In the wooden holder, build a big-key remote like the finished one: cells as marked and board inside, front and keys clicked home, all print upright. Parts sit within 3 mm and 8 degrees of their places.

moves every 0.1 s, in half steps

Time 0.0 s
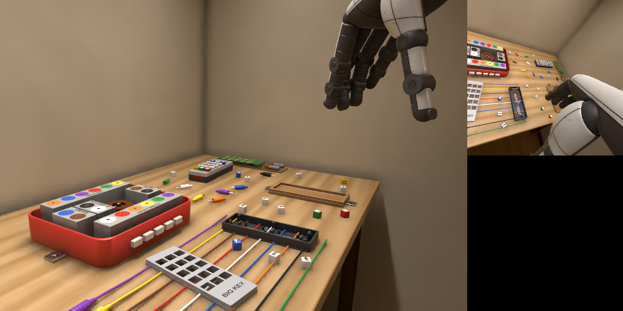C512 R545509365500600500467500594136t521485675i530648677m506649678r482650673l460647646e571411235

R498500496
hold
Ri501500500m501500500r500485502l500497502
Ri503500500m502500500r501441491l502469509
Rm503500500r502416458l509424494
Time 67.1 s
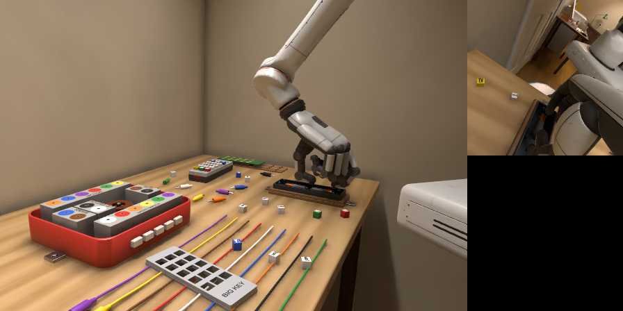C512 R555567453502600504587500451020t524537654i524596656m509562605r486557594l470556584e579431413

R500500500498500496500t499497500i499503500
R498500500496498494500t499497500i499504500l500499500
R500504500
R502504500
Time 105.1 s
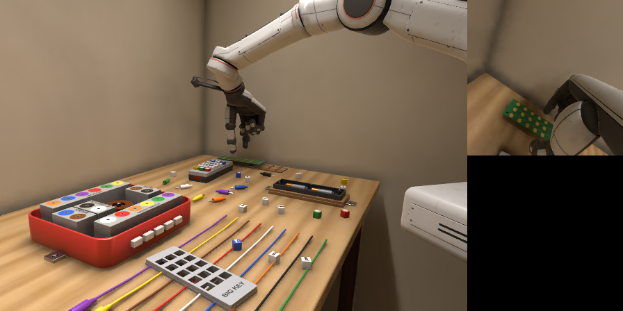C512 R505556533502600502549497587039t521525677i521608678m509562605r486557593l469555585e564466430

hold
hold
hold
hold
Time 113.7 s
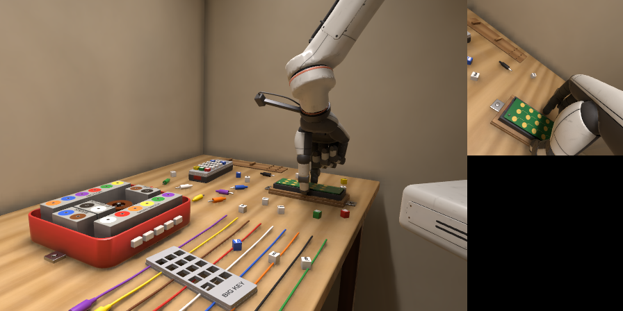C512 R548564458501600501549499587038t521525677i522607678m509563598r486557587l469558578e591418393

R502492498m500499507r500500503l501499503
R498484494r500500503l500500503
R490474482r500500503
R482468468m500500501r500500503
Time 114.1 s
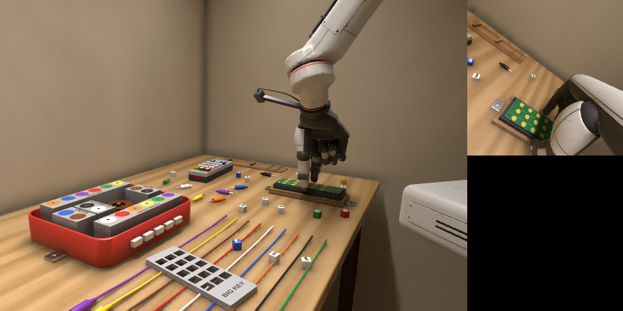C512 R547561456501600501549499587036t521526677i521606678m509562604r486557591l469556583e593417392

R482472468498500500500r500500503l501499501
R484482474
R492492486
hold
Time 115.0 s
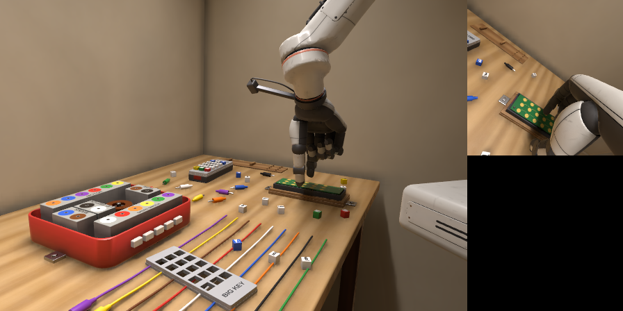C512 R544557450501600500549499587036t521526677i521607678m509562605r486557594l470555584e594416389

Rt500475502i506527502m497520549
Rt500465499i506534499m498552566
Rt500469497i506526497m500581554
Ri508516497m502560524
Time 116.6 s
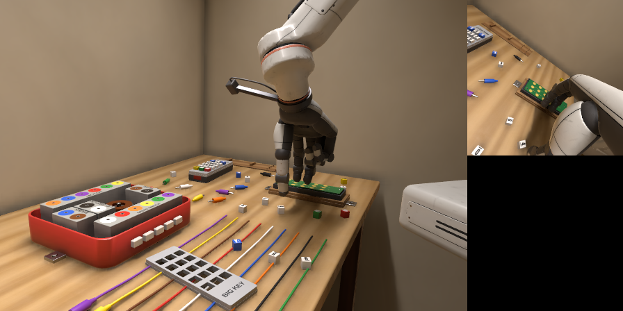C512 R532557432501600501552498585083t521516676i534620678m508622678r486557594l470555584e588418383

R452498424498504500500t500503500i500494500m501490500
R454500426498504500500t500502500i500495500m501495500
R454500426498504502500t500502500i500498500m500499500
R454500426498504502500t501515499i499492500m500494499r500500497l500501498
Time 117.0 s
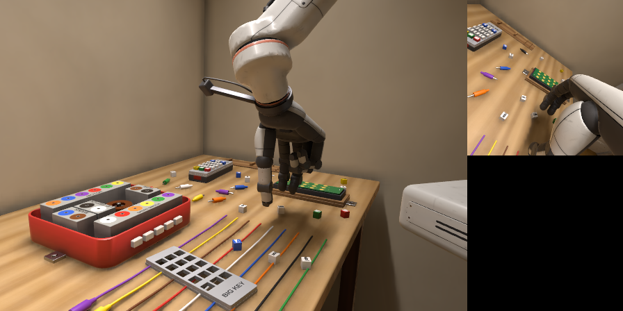C512 R522557416501600502555498583070t521521676i534612678m509612678r486557594l470555584e581421378

R454498424498504500500t500500501i500499500m500499500r499500500l500501500
R452498424496504500500t500498500r500500501l500500501
R452500426
R452500426498504502500
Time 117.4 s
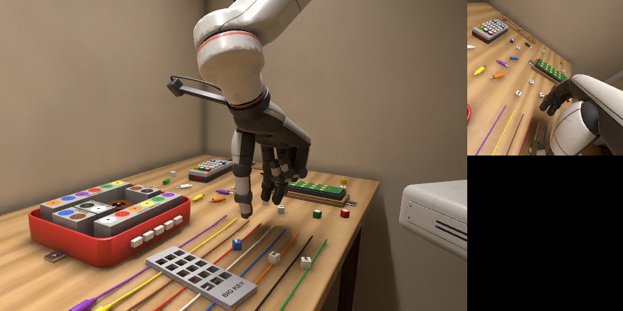C512 R511557399502600502558498582067t521522677i533610678m509611678r486557594l470556585e573426372

R454500426
R454500426498504500500
R452500426498504500500
R452502426498504500500
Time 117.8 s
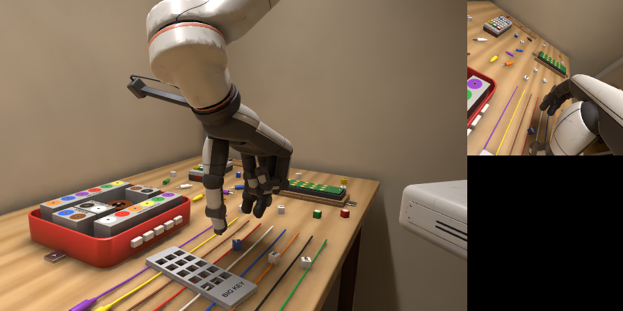C512 R501557382502600503561497579067t521522676i534611678m509611678r486557594l470555585e566432365

R454504428498504502500
R458510432498504502500
R464516444
R472522456498502502500
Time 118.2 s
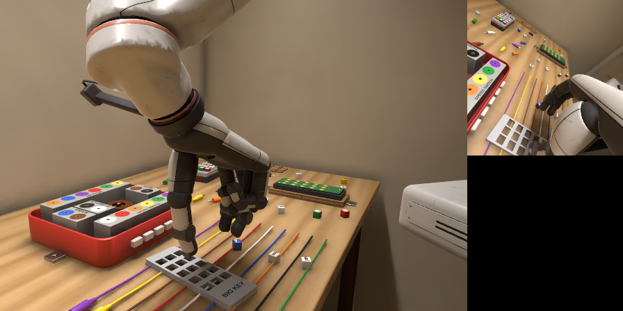C512 R492560368502600503563496578067t521522676i534611678m509611678r486557594l470555585e558441358

R480522470
R486522480
R492518490
R498514498
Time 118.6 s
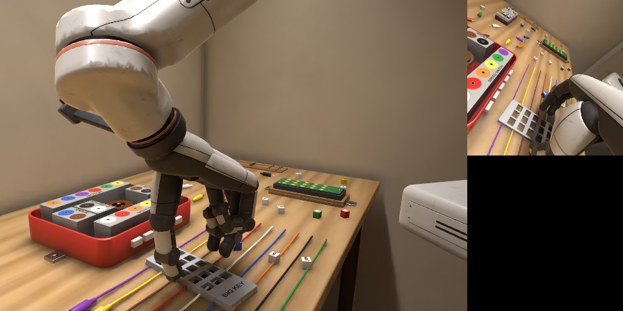C512 R488565362502600502564497577067t521522676i534611678m509611678r486557594l470555585e555446355

R502506502
R502502502
hold
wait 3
R500498502
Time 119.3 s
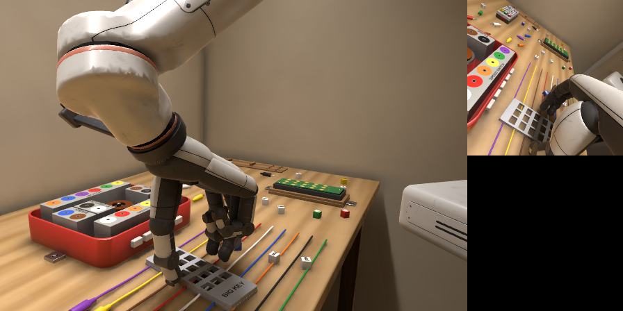C512 R488566362501600502563498577067t521522676i534611678m509611678r486557594l470555585e554447355

hold
R502500502
hold
hold
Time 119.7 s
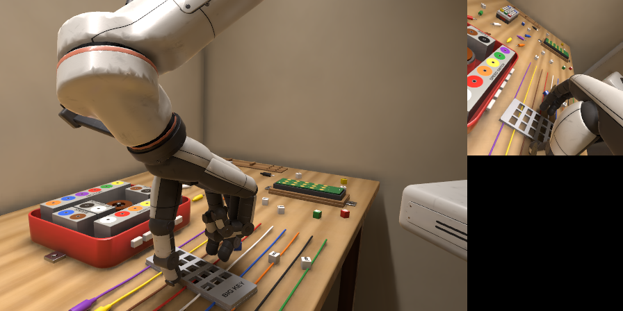C512 R488566362501600502563498577067t521522676i534611678m509611678r486557594l470555585e554447355

R506498500
R508500500
R506508500
R504516500
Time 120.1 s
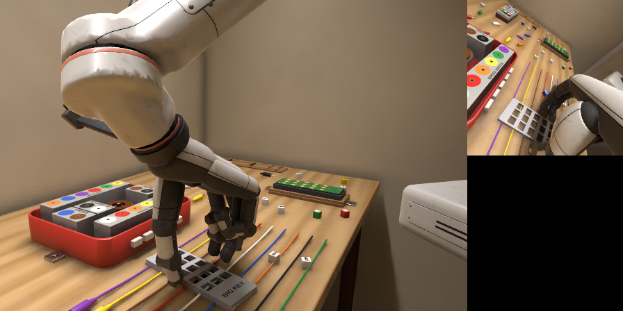C512 R489567362501600502563498577067t521522676i534611678m509611678r486557594l470555585e555446355

R502516502
R502512502
hold
hold
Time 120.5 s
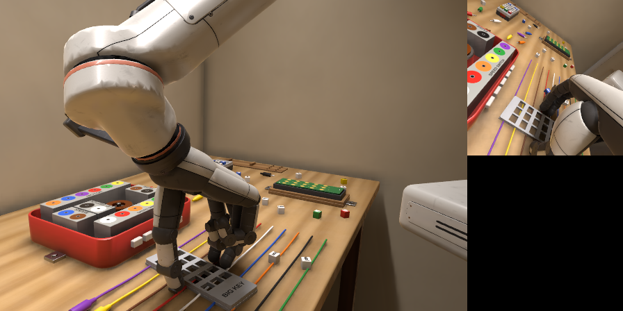C512 R489569362501600502563498577067t521523676i534611678m509611678r486557594l470555585e554447355

hold
Rt501504500i500495500m500495500
hold
hold
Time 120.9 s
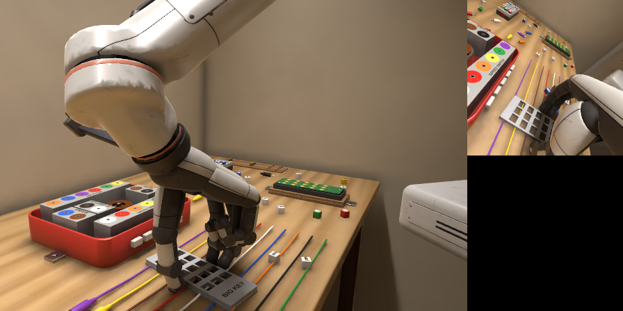C512 R488569362500600501563499577062t521523676i534606678m509607678r486557594l470555585e554447355

Rt500504500i500495500m500495500
hold
Rt500504500i500496500m500496500
Rt501505500i500496500m500495500
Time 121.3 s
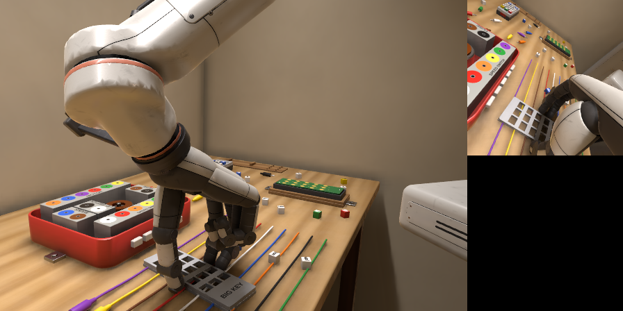C512 R488569362500600501563499577057t521524676i534602678m509602678r486557594l470555585e554447355

R504504502i500496500
Rt501501500i500496500m500495500
Rt501503500i500499500m500499500r500500499l500500499
Rt501507499i500499499m500499499r500500497l500501497
Rt501508499r500500496l501500496
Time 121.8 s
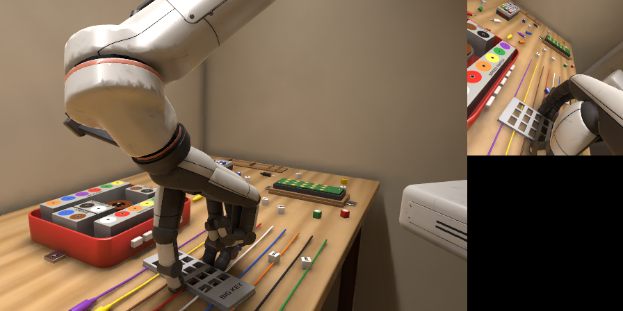C512 R488569362500600501563499577055t521524676i534600678m509600678r486557592l470556583e554447355

R504502502t501509499i500498499m500497499r500500496l501501496
R504498502r500500496l501501496
R504488504i500497500r500500496
R504474504r500500496l500501497
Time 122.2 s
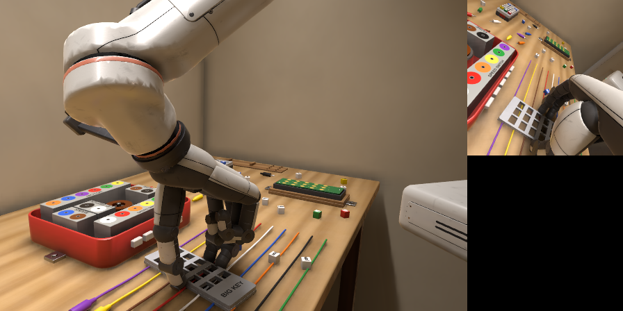C512 R489567363501600502563498577053t521525676i534600678m509601678r486557587l470557579e554447355

R512462516500498498500r499501496l500501497
R524454536
R542458566500498500500r499501497l500501497
R558474592500496500500
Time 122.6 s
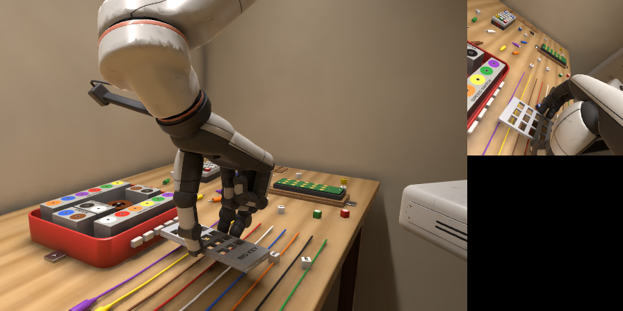C512 R495559373501600501562498579053t521525676i534600678m509601678r486558583l469558575e560438360

R570488610500494500500r500502498
R572496614502494500500
R572498612502496498500
R574498614502496498500
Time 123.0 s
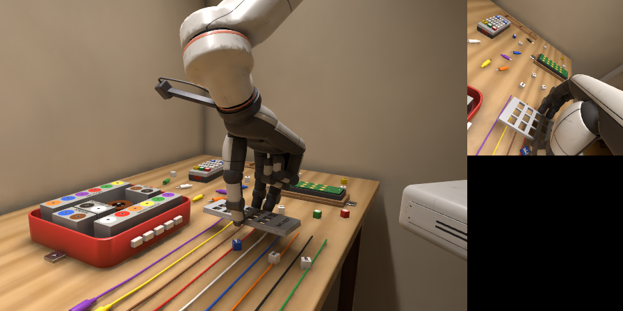C512 R511558397501600500558499581053t521525676i534600678m509601678r486559582l469559574e572427370

R572498612504494500500
R572498612504494498500
R572498612504496498500
R572498614504496500500
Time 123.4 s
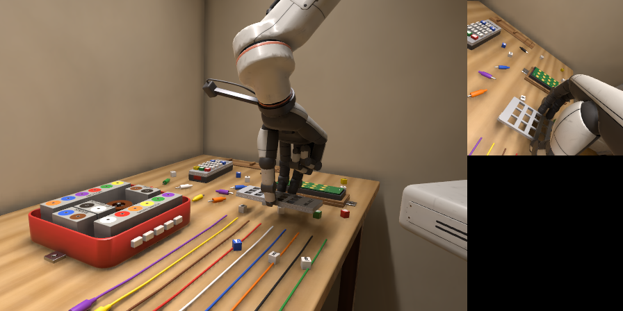C512 R526558422501600500555499584053t521525676i534600678m509601678r486559582l469559574e582421379

R572498612504496500500
R574498612504496498500
R572498610504494498500
R568498608
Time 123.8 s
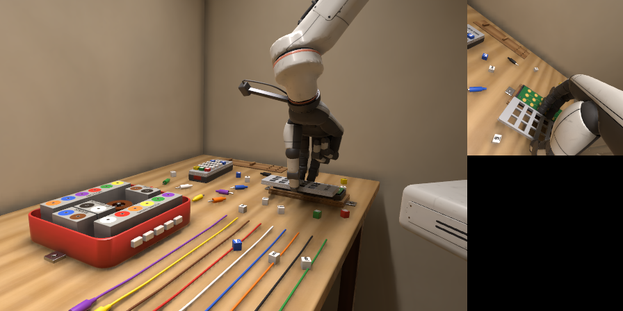C512 R542558446501600500551499586053t521525676i534600678m509601678r486559582l469559574e591417387

R558498590504496498500
R540498564
R524498534
R510498514504500500500
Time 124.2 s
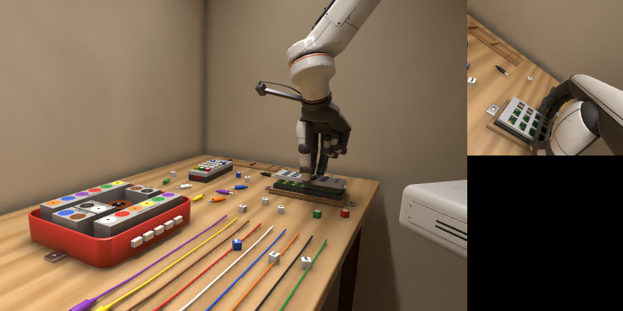C512 R549558458501600501550499587053t521525676i534600678m509601678r486559582l469559574e595416391

hold
hold
hold
R500506500502500500500
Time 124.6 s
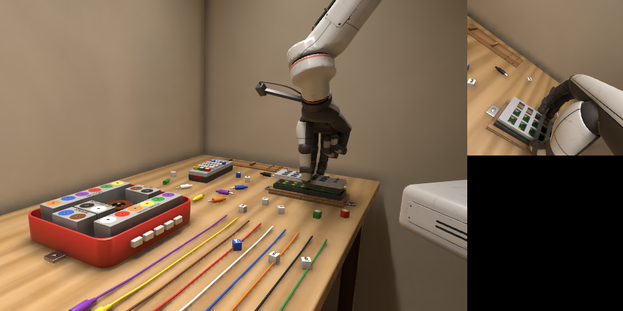C512 R549558458501600502550498587053t521525676i534600678m509601678r486559582l469559574e595416391

R500512502
R500514502
R502510500
R502508500
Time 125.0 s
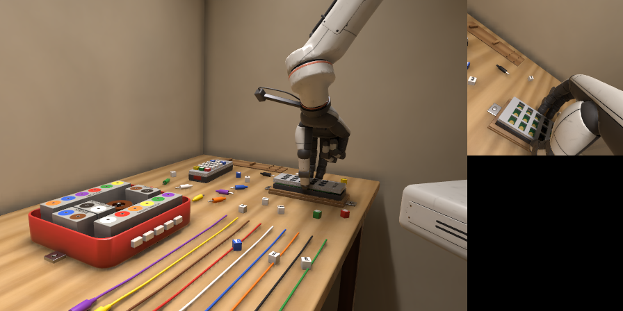C512 R549561458501600502550497587053t521525676i534600678m509600678r486559582l469559574e593418393

R502506500
R502504500r500501499
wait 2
R502502500t500505500m500498500
Rt500502500i500499500m500499500
Rt500499500i500501500m500501500
Rt500499500i500502500m500501500
Rt500498500i500502500m500502500
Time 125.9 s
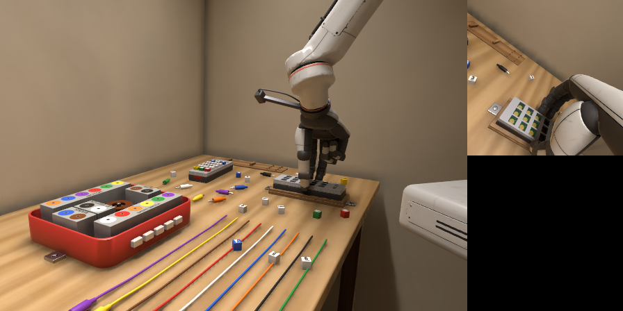C512 R549562458501600502550497587056t521524676i534601678m509602678r486560581l469559574e592418393

Rt500498500i500503500m500503500
Rt500495500i500506500m500507500r500499502l500499502
Rt501497500i500507500m500507500r500497504
Rt501500500r500496505l501496505
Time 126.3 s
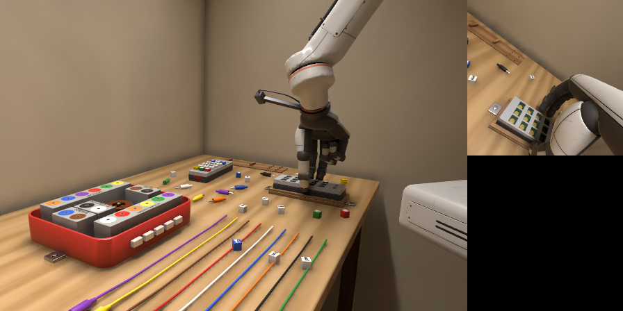C512 R549562458501600502550497587066t521520676i534607678m509608678r486559583l469558575e592418393

Rt500503500r500499508l501498507
Rr500500506
R502492500r500501505l500501504
R502484498r500500503l500500503
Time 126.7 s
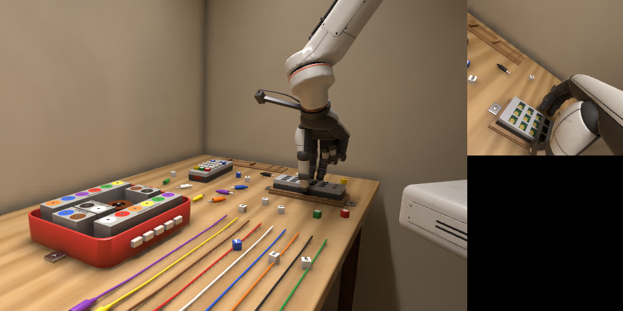C512 R549562458501600502549497587065t521523676i534610678m509610678r486557591l470556582e592418393

R498480492r500500503
R492482482
R482488468
R474494458
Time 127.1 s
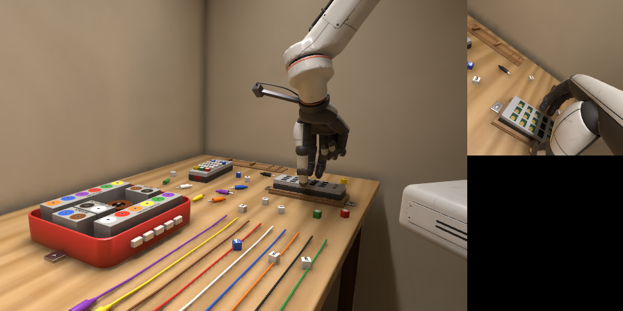C512 R546559455501600502550497587065t521523676i534610678m509610678r486557594l469555584e593417390

R478500464
R486506474
R494512486
R500514496
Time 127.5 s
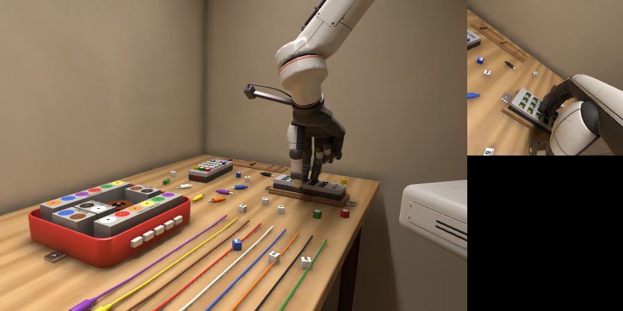C512 R542560449502600503550497587065t521523676i534610678m509610678r486557594l469555584e591418389

R502518500
R502522500
R502528500i500501500
R502534500m500501501
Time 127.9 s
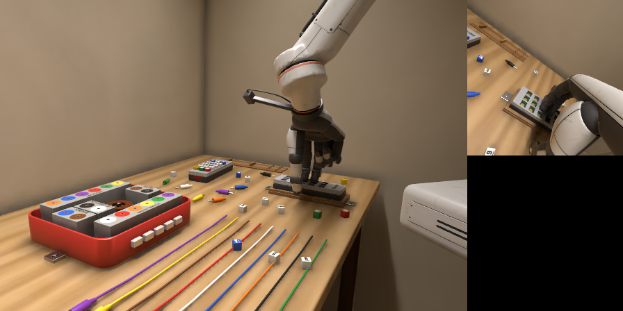C512 R543562449502600505550495586064t521523676i534608677m509609676r486557594l469555584e588419390

R502532498i500502501m500502502
R502528498i500504501m500503503
R502514500
R502500500i501504501m500503504
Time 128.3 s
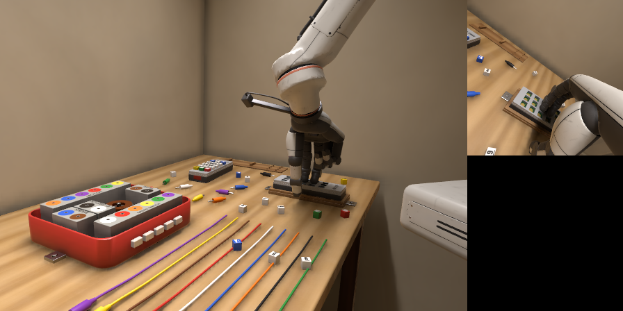C512 R542562449503600506550493586065t521523676i533609678m509609677r486557594l469555584e587419389

R504486502
R504476502
R504478502
Ri500499500m500499499
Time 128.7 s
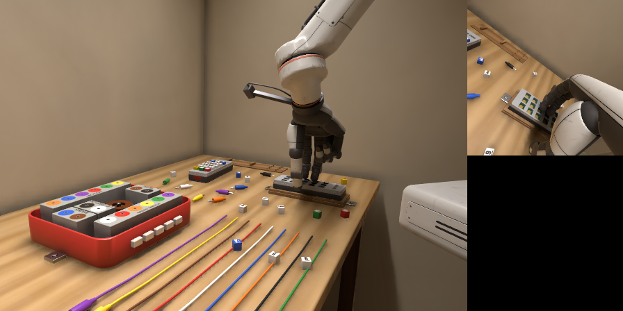C512 R542558449502600503550497587068t521523676i534612678m509612680r486557594l469555584e592417388

R502498500i500498499m500499498
Rm500499498
Ri500499500
Rt500496501i498506502m500493497
Rt500484502i495518503m498471482
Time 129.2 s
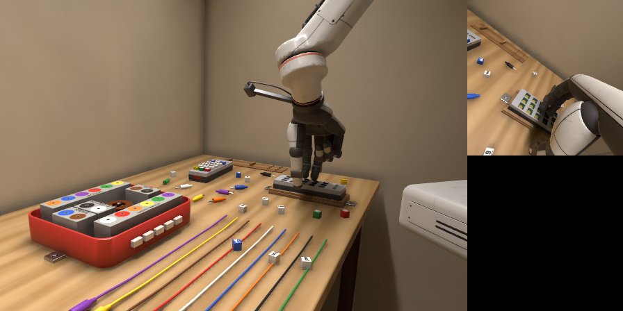C512 R542558449501600502550497587067t521522677i534612679m509609677r486557594l469555584e592417388

Rt500471501i493529501m499454454
Rt501468498i492527498m500462441
Rt501477496i492519495m502481454
Rm501497475
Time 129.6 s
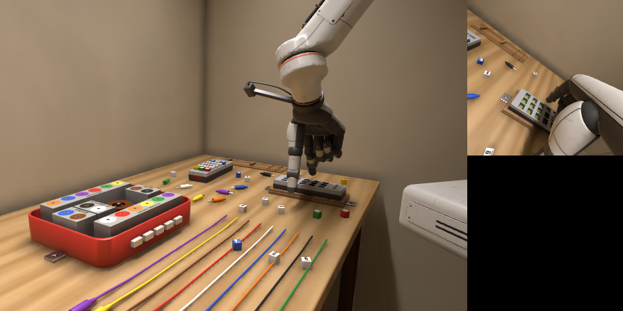C512 R542558449501600502550497587096t522486676i523646677m508562614r486557594l469555584e592417388

Rt500496499m501500489
hold
Rm500500497
Rt500509502i500490502
